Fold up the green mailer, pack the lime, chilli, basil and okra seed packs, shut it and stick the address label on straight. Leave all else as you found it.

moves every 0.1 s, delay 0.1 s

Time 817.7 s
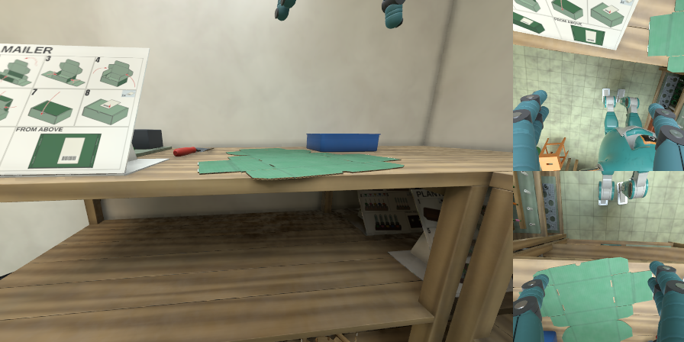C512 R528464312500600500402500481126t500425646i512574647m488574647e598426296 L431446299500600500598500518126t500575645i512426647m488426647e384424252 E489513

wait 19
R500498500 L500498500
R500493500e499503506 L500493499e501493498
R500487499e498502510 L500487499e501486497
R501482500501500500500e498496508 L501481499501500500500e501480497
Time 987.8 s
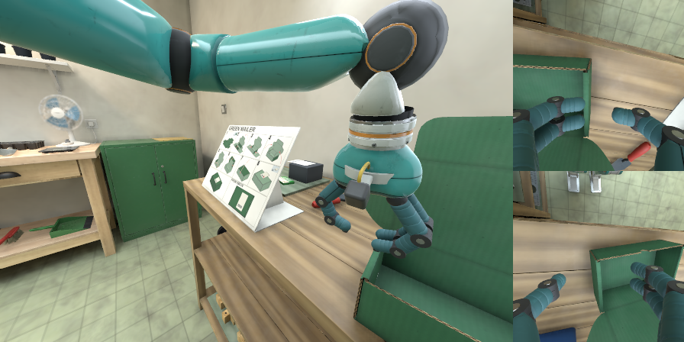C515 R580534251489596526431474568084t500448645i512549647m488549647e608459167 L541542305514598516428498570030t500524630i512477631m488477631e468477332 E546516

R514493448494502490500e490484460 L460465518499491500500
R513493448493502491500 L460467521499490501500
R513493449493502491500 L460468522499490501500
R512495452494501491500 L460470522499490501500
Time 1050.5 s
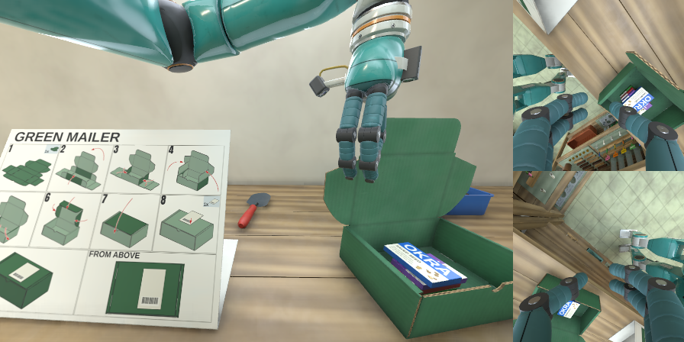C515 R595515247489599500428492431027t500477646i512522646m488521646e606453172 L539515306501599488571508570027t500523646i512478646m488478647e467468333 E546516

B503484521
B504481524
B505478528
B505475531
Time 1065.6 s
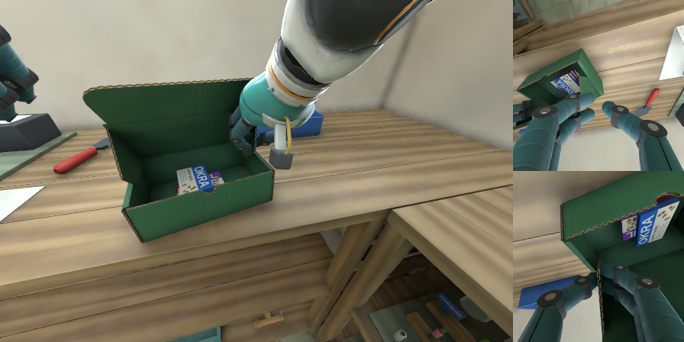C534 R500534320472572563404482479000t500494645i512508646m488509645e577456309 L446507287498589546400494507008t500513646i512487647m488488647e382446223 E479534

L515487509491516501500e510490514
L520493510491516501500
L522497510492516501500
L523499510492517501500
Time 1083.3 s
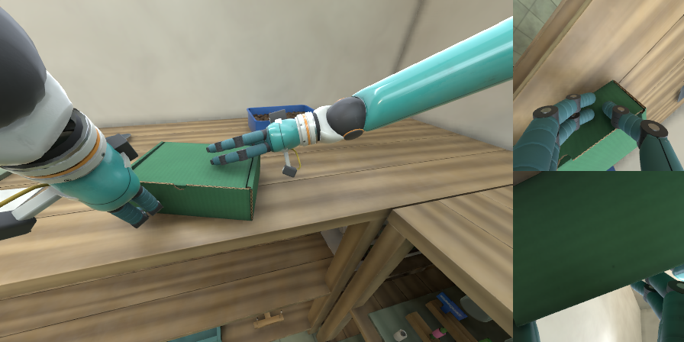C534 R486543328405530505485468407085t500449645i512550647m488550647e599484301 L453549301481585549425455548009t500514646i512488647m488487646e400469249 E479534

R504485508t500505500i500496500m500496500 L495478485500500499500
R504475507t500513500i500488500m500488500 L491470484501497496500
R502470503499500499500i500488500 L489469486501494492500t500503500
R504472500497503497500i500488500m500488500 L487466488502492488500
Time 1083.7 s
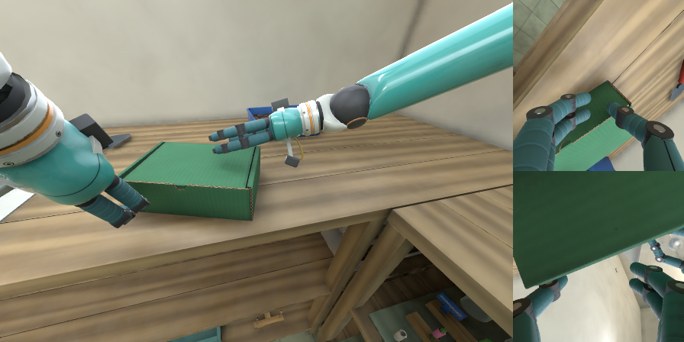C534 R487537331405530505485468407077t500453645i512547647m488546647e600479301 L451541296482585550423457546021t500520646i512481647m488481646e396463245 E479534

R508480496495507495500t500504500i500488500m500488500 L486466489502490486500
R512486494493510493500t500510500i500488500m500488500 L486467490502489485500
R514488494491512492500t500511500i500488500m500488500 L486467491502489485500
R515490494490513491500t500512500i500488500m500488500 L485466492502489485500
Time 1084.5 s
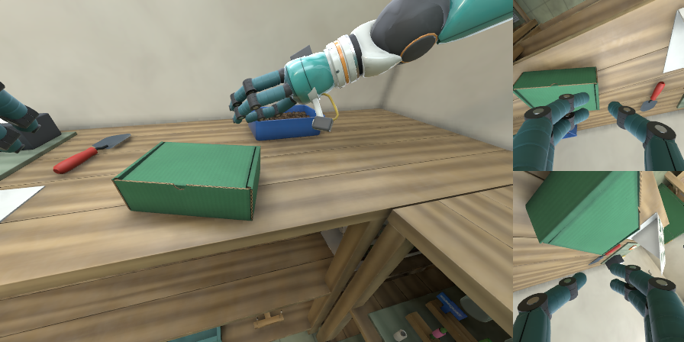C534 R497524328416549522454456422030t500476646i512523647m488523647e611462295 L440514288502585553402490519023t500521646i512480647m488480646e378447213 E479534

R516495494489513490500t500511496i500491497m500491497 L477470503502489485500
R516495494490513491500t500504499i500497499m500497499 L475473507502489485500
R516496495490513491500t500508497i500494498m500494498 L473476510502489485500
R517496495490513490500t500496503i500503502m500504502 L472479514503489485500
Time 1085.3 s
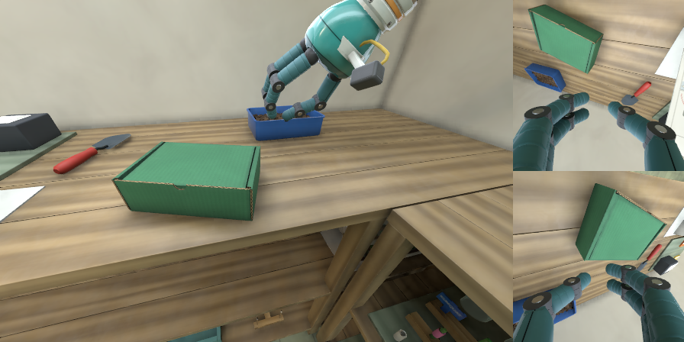C534 R513521323447579532416457466020t500481645i512518647m488519647e613450291 L418490295522575562408537487023t500521646i512480647m488480646e375444190 E479534

R516496495489513491500 L471485518503489485500
R516496495489513490500 L471486518502489485500
R516496496490514490500 L470486519502489485500
R516496496490514491500 L470487520503489486500e500501506
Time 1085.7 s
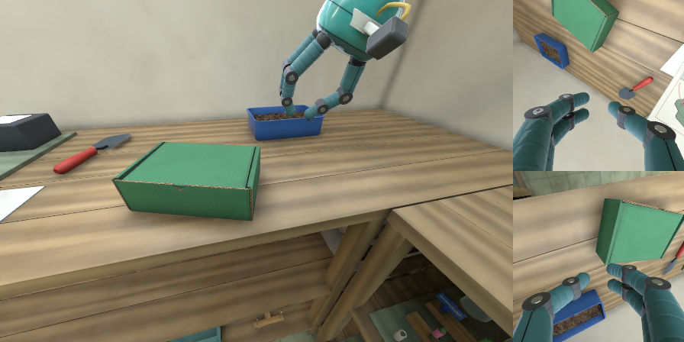C534 R520519321465590527406466490022t500480645i512518647m488519647e612446292 L405483303528567569422558475023t500521646i512480647m488480646e374445189 E479534

R516496496490513491500 L470490521503489486500
R516495495490513490500 L470491521503489485500
R516496496490513490500 L470494521502489485500
R516496496490514490500 L469496521502489485500
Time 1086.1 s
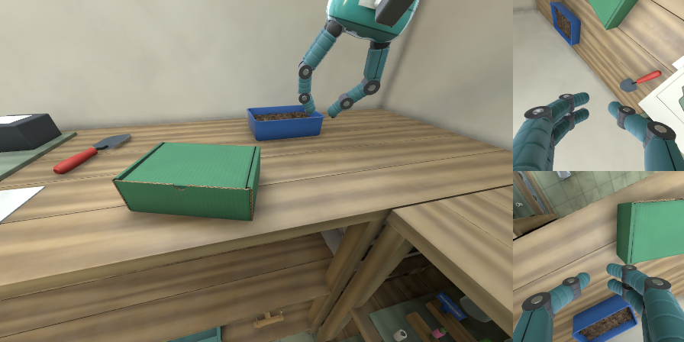C534 R528517319483597519403480514022t500480645i512518647m488519647e609444292 L392478312530558576442574466023t500521646i512480647m488480646e374447193 E479534

R515497496491513491500 L469498522503489485500
R509498498494508495500 L470499522503489485500
R503499499 L470500522502489485500
R501500500 L470500522502489485500
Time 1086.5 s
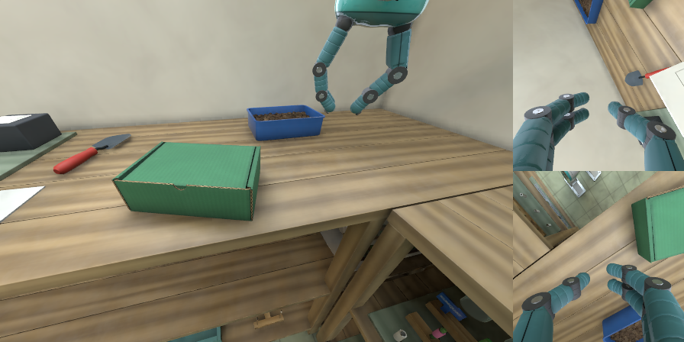C534 R534516317496600509405493531022t500480645i512518647m488519647e607442293 L380477321530550582463585462023t500521646i512480647m488480646e374452200 E479534

L472501521503489487500e502509520
L482501513502493492500
hold
hold
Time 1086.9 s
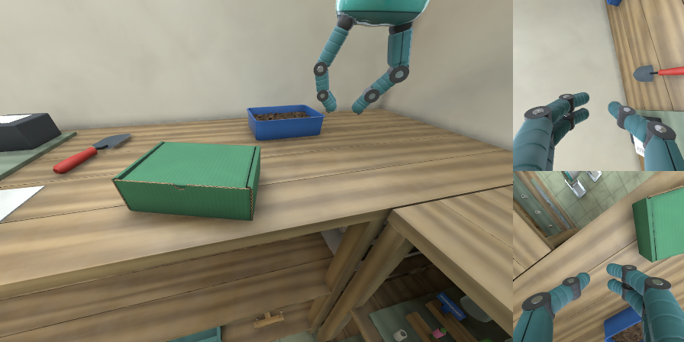C534 R534516317497600508406494532022t500480645i512518647m488519647e607442294 L368477330526541587487591461023t500521646i512480647m488480646e375456207 E479534

hold
L500501500
B500501500
B500502499
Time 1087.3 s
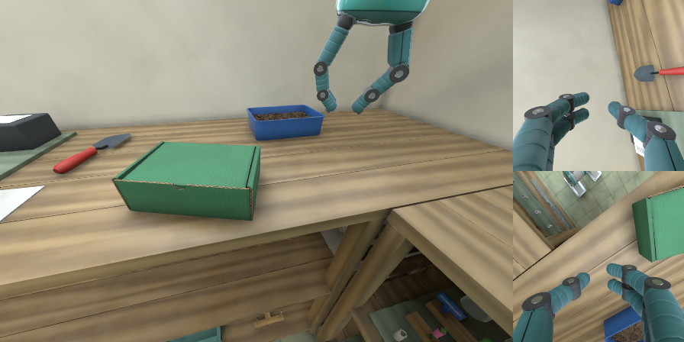C534 R534516317496600508406494532022t500480645i512518647m488519647e607442293 L367476330526541588488591461023t500521646i512480647m488480646e374456207 E479534

B499504498
B499506497
B499509496
B499510495
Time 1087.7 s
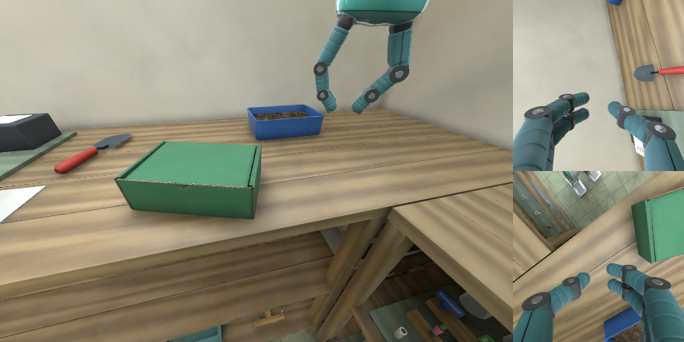C534 R534516317496600508406494532022t500480645i512518647m488519647e607442294 L367476330526541588488591461023t500521646i512480647m488480646e375456207 E479534

B499512494
B498513493
B498515492
B498517491
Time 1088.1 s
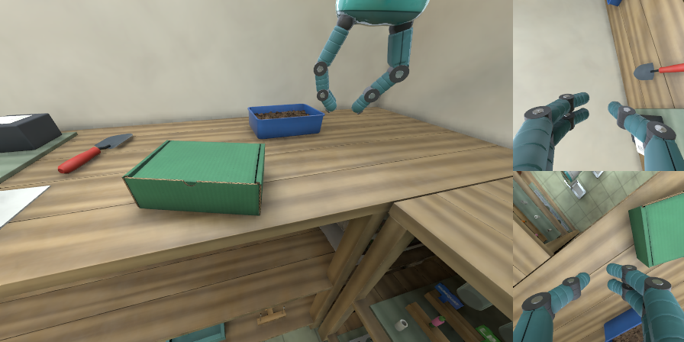C534 R534516317496600508406494532022t500480645i512518647m488519647e608442294 L367476330526541588488591461023t500521646i512480647m488480646e375456207 E479534

B498519491
B498520490
B497522489
B497523488
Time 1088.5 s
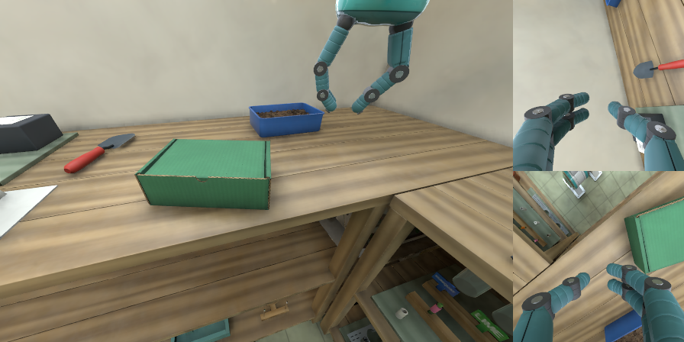C534 R534516317496600508406494532022t500480645i512518647m488519647e608442294 L367476330526541588488591461023t500521646i512480647m488480646e375456207 E479534

B497524488
B497526487
B497528486
B497530485
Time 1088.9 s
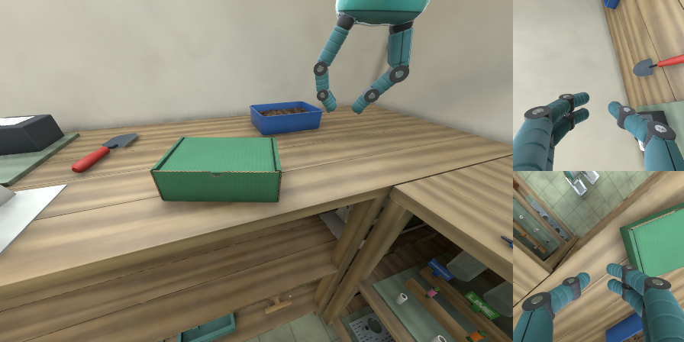C534 R534516317496600508406494532022t500480645i512518647m488519647e608442295 L367476330526541588488591461023t500521646i512480647m488480646e376456207 E479534

B496530485
B496531484
B496532484
B496534483
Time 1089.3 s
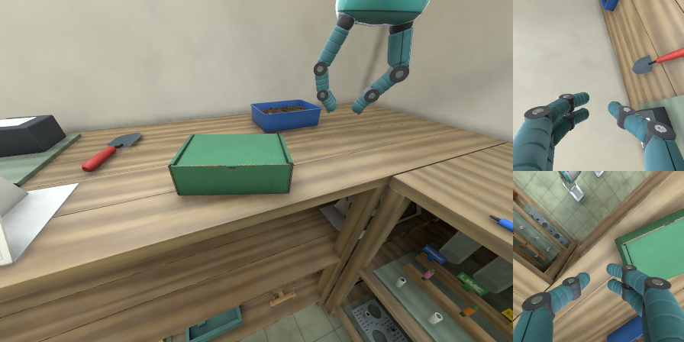C534 R534516317496600508406494532022t500480645i512518647m488519647e608442295 L367476330526541588488591461023t500521646i512480647m488480646e376456207 E479534

B496535482
B496536482
B496537482
B496538481
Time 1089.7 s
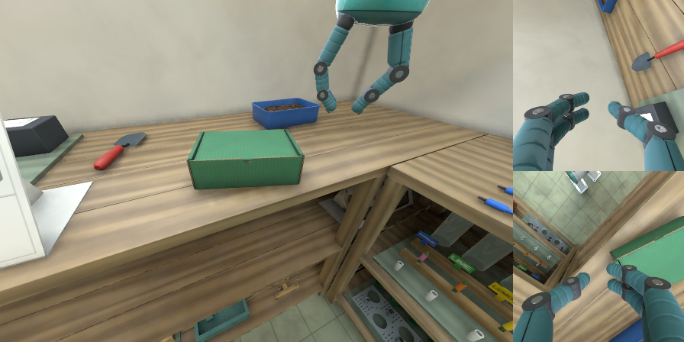C534 R534516317496600508406494532022t500480645i512518647m488519647e609442295 L367476330526541588488591461023t500521646i512480647m488480646e376456207 E479534

B496538481
B496539481
B496539480
B495540480
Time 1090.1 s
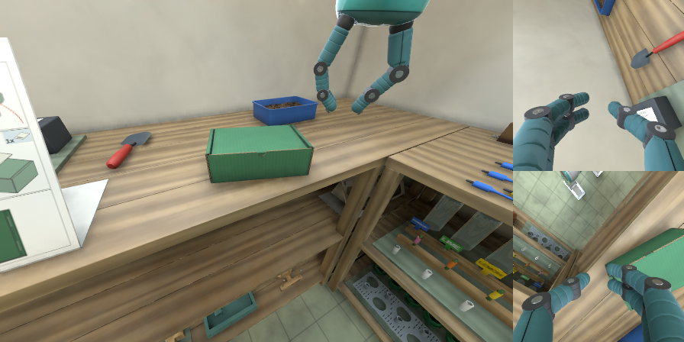C534 R534516317496600508406494532022t500480645i512518647m488519647e607442294 L367476330526541588488591461023t500521646i512480647m488480646e374456207 E479534

B495540480
B495541480
B496541479
B496541479
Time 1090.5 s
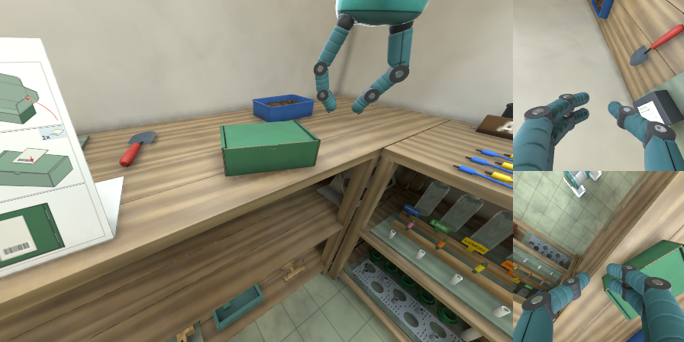C534 R534516317496600508406494532022t500480645i512518647m488519647e608442295 L367476330526541588488591461023t500521646i512480647m488480646e376456207 E479534

B496541479
B495541479
B495541479
B495542479
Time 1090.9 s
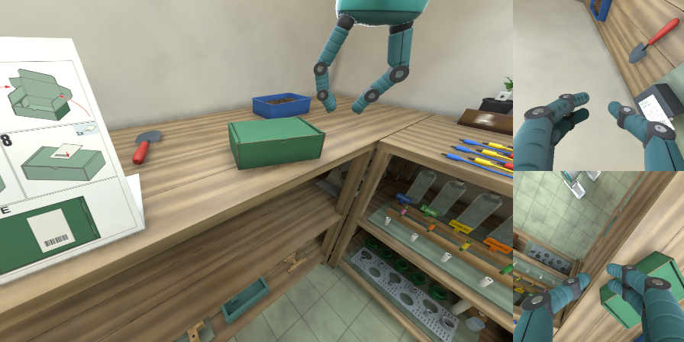C534 R534516317496600508406494532022t500480645i512518647m488519647e609442295 L367476330526541588488591461023t500521646i512480647m488480646e376456207 E479534

B496541480
B496541480
B496540480
B495540480
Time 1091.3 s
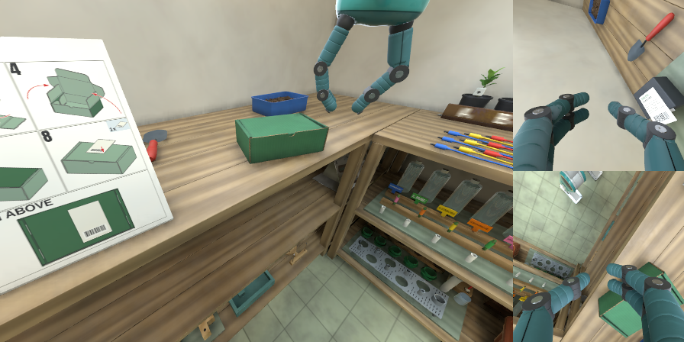C534 R534516317496600508406494532022t500480645i512518647m488519647e609442295 L367476330526541588488591461023t500521646i512480647m488480646e376456207 E479534

B495539480
B496539480
B496537481
B496537482
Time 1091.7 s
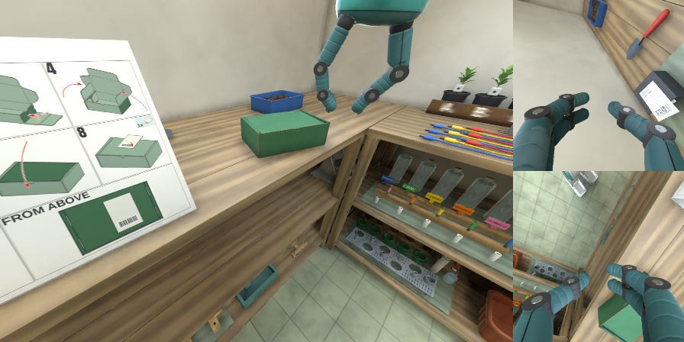C534 R534516317496600508406494532022t500480645i512518647m488519647e609442295 L367476330526541588488591461023t500521646i512480647m488480646e376456207 E479534

B496536482
B496536482
B496534483
B496533484
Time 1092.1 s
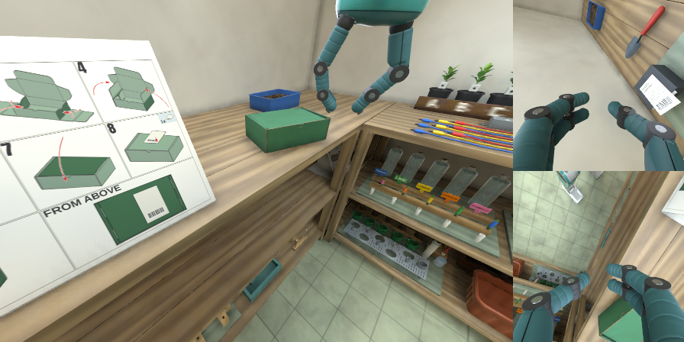C534 R534516317496600508406494532022t500480645i512518647m488519647e607442294 L367476330526541588488591461023t500521646i512480647m488480646e374456207 E479534

B496532484
B496531484
B497530485
B497528486
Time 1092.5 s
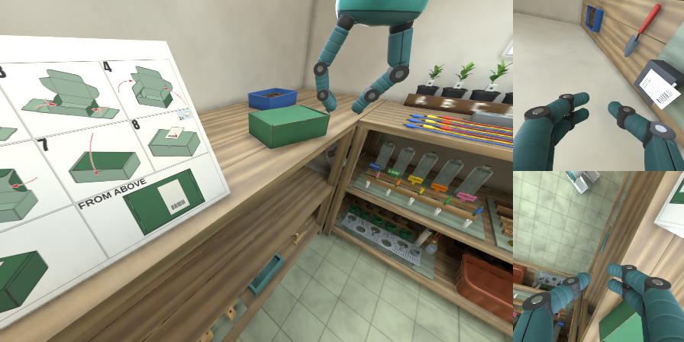C534 R534516317496600508406494532022t500480645i512518647m488519647e608442295 L367476330526541588488591461023t500521646i512480647m488480646e376456207 E479534

B497526486
B497525487
B497524488
B497523489
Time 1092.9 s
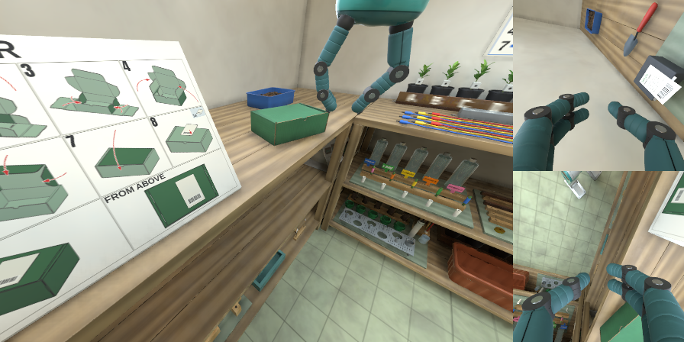C534 R534516317496600508406494532022t500480645i512518647m488519647e608442295 L367476330526541588488591461023t500521646i512480647m488480646e376456207 E479534

B497521490
B498519490
B498517491
B498515492
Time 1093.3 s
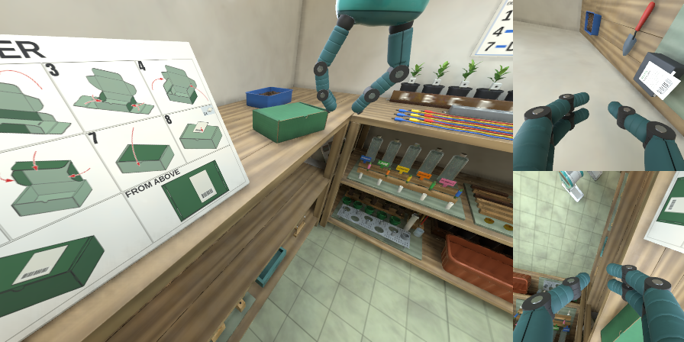C534 R534516317497600508406494532022t500480645i512518647m488519647e608442294 L367476330526541588488591461023t500521646i512480647m488480646e375456207 E479534

B498514493
B499513494
B499511495
B499509496
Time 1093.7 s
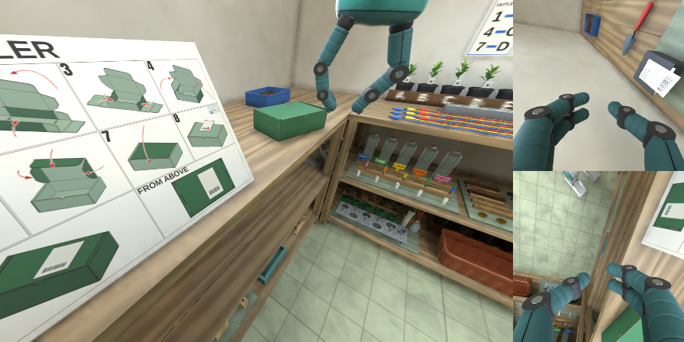C534 R534516317496600508406494532022t500480645i512518647m488519647e608442294 L367476330526541588488591461023t500521646i512480647m488480646e375456207 E479534

B499507496
B499505497
B499503498
hold
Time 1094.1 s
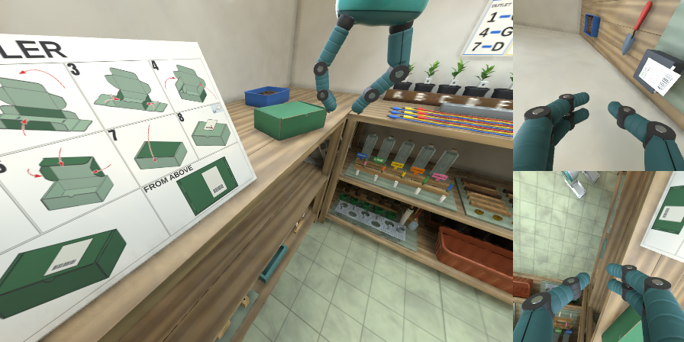C534 R534516317497600508406494532022t500480645i512518647m488519647e607442294 L367476330526541588488591461023t500521646i512480647m488480646e375456207 E479534

hold
hold
L500523502
L500546503
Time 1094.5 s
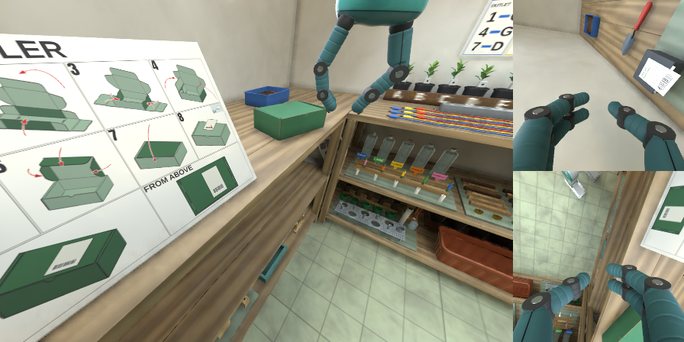C534 R534516317496600508406494532022t500480645i512518647m488519647e607442293 L367477330526541588488591461023t500521646i512480647m488480646e374456207 E479534

L500558504
L501556504e501540505
L501555504500501500500
L500555504
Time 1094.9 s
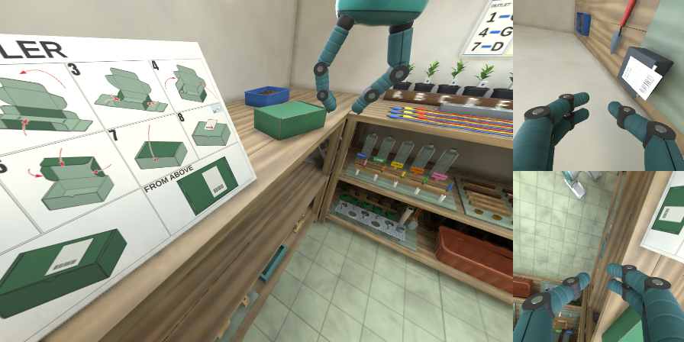C534 R534516317496600508406494532022t500480645i512518647m488519647e607442293 L368502332526541587488591461023t500521646i512480647m488480646e374469209 E479534

L500555504
L500552504
L500532502
hold
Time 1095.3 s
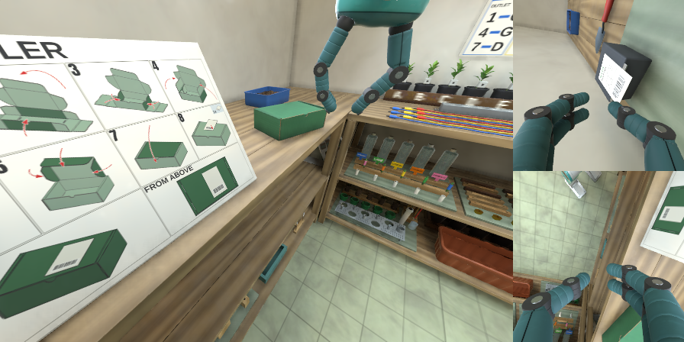C534 R534516317497600508406494532022t500480645i512518647m488519647e607442293 L368522333527541587488591461023t500521646i512480647m488480646e378485213 E479534

hold
L501500500
L500503501
L496518506
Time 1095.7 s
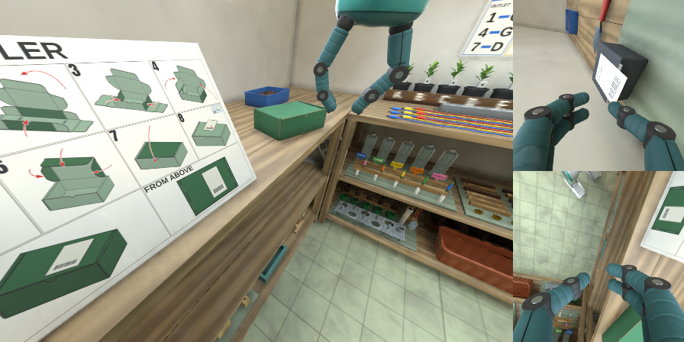C534 R534516317496600508406494532022t500480645i512518647m488519647e607442293 L368525333527541587488591461023t500521646i512480647m488480646e379487213 E479534

L494532511501499500500
L501536516
L509527520500499500500
L513515521
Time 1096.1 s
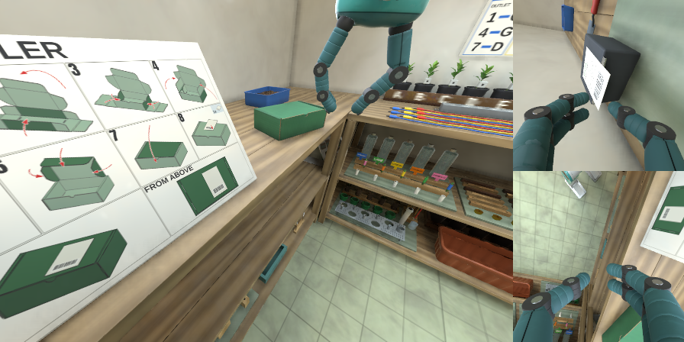C534 R534516317497600508406494532022t500480645i512518647m488519647e607442293 L367536337526540588488591461023t500521646i512480647m488480646e384495221 E479534

L511505517
L507501510
hold
L500500500
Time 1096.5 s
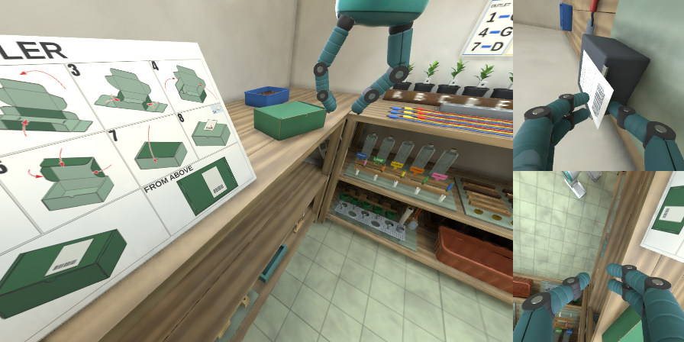C534 R534516317496600508406494532022t500480645i512518647m488519647e607442293 L371540345526541588488591461023t500521646i512480647m488480646e390497229 E479534

Lt500495500i500505500m500504500
hold
Lt500495500i500505500m500504500
Lt500495500i500506500m500504500
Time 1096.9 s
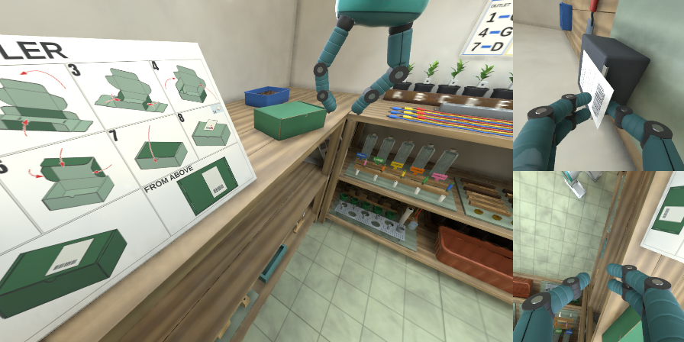C534 R534516317496600508406494532022t500480645i512518647m488519647e607442293 L371540345526541588488591461016t500517646i512484647m488483646e390497229 E479534

Lt500495500i500506500m500504500
Lt500495500i500506500m500504500
Lt500495500i500506500m500504500
Lt500495500i500506500m500504500
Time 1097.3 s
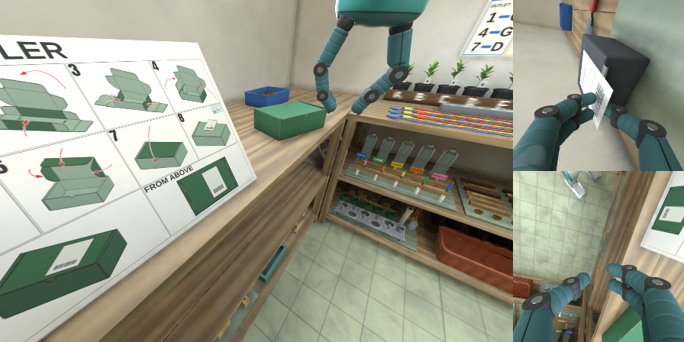C534 R534516317497600508406494532022t500480645i512518647m488519647e607442293 L371540345526541588489591461006t500512646i512490647m488487646e390497229 E479534

Lt500495500i500505500m500504500
Li500501499m500505500
Lt500496500i500501499m500505500
Lt500497498i500504498m500501499
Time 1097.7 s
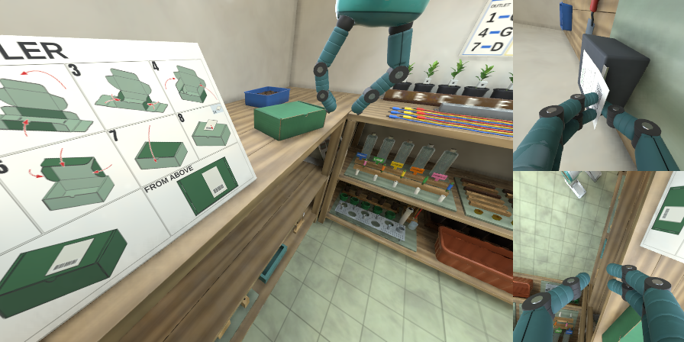C534 R534516317496600508406494532022t500480645i512518647m488519647e607442294 L371540344526541588489591461000t500508646i512492648m488491647e390497229 E479534

Lt500493497i500508498m500503498
Lt500489494i500511496m500506496
Lt500488494m500508496
Lm500508497
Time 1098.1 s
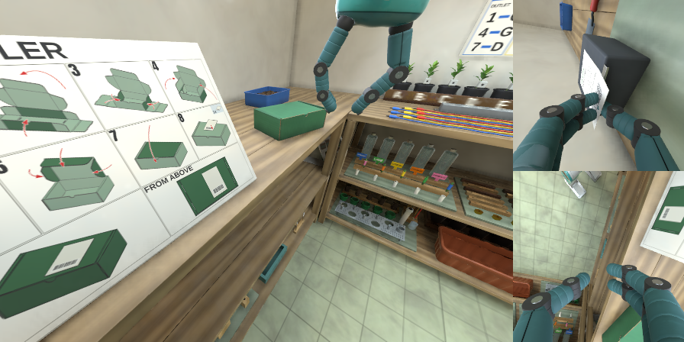C534 R534516317496600508406494532022t500480645i512518647m488519647e607442293 L371539345526541588489591461000t500507646i512493647m488491646e390497229 E479534

Li500510496
hold
Lt500490495
L500500500
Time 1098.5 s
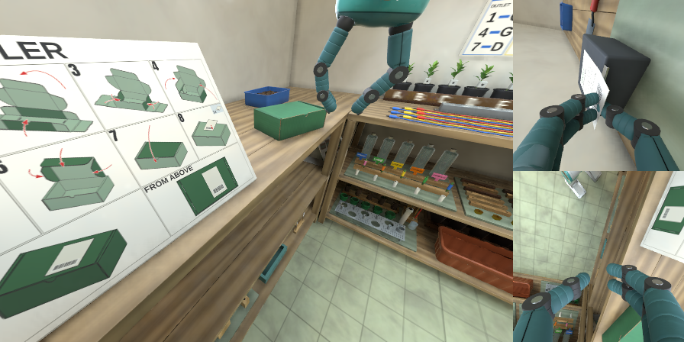C534 R534516317497600508406494532022t500480645i512518647m488519647e607442293 L371539345526541588489591461000t500507645i512493647m488492646e390497229 E479534

L500497500
L500490500
L499475498
L498461495
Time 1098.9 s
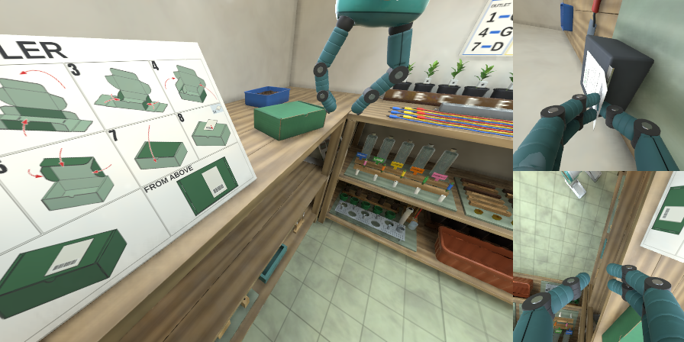C534 R534516317497600508406494532022t500480645i512518647m488519647e607442293 L372537345526541588489591461000t500506645i512495647m488492646e389496228 E479534

L499451492e477469479
L502447492
L504445492
L506445492500499500500
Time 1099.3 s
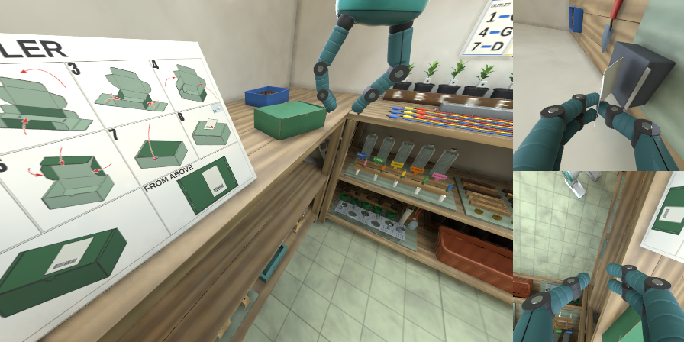C534 R534516317496600508406494532022t500480645i512518647m488519647e607442294 L372515342525541588489591461000t500506645i512495647m488492646e380484220 E479534

L508445492500496501500
L509447491500494501500e491453482
L510446491500493501500
L511447490500493502500
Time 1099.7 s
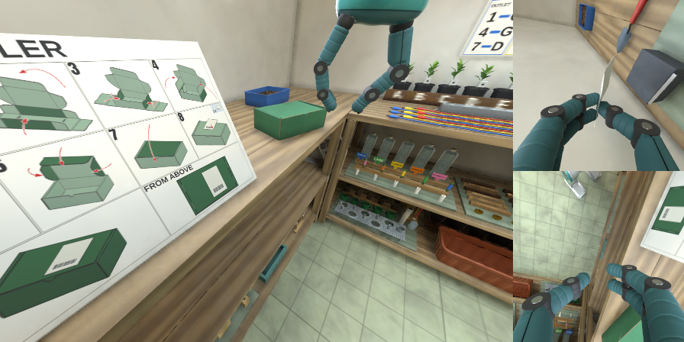C534 R534516317496600508406494532022t500480645i512518647m488519647e607442294 L375494339520541589489591461000t500506645i512495647m488492646e375467213 E479534

L517450489500493502500
L523455487500493501500
L530465485500494501500
L534476485500494501500
